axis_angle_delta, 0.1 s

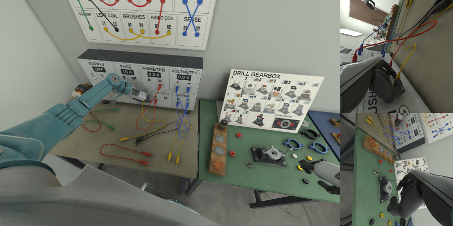R 375 -372 163, 30 -26 -92, 66 75 0, 11, tips 18 28 106, 17 66 108, 6 43 74. L 568 369 66, 49 5 -87, -11 99 0, 0, tips 22 -37 106, 19 -58 107, 6 -45 63. Base. Head 21 51. Camera 108 27 618, 59 23 -77, 36 -93 0

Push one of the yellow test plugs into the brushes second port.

right position: 0.1 0.0 0.0; rotation: -0.24 0.97 0.06 0.1; gripper: 1.1; thumb: 0.0 0.0 0.0; index: 0.0 0.0 -0.1; middle: 0.0 0.0 0.0
left position: 1.2 0.4 0.2; rotation: 0.14 -0.38 -0.91 1.1; thumb: -0.1 -2.4 -1.7; index: 0.5 2.4 -1.8; middle: 0.0 0.0 0.0
